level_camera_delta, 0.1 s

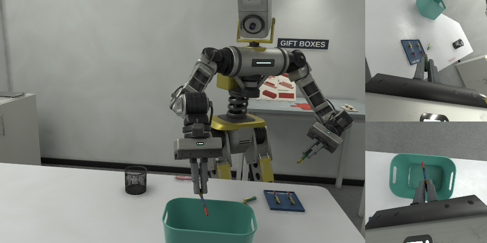R 55 346 709, 9 91 -40, -98 0 -22, 7. L 462 378 1087, -74 50 -46, -67 -43 61, 10. Base. Camera 528, 1 25 97, 100 -3 0

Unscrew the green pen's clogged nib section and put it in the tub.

R500521500500500500493 L500500500500500500490
